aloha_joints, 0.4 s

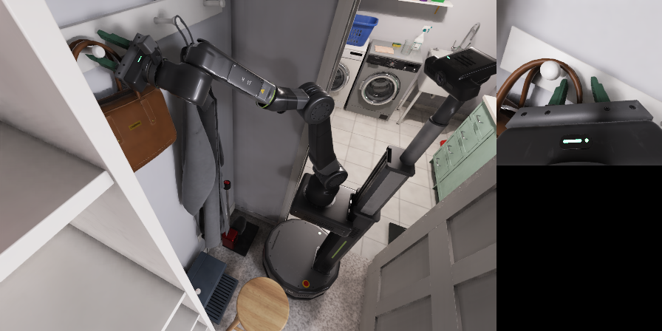R joints -43 34 22 115 -36 18, 660 439 1667, 95 17 26, 1 -85 52, 44. Torso joints 530. Camera 136 782 1865, 27 -63 -73, -90 -43 4
[-0.754, 0.589, 0.377, 2.000, -0.623, 0.321, 0.40, 0.530]

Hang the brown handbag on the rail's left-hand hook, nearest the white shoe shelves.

[-0.786, 0.538, 0.459, 1.929, -0.637, 0.386, 0.40, 0.530]
